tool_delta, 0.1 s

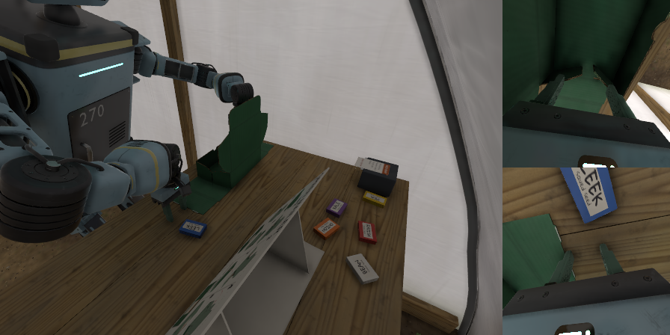R -231 532 533, 0 100 0, -48 0 -88, 50. L -31 463 892, 0 100 1, -87 0 50, 78. Base. Camera 544, 1 56 83, 100 -1 0

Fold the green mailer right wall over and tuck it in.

R502490500500500500501 L500500519500501500501 B500500500
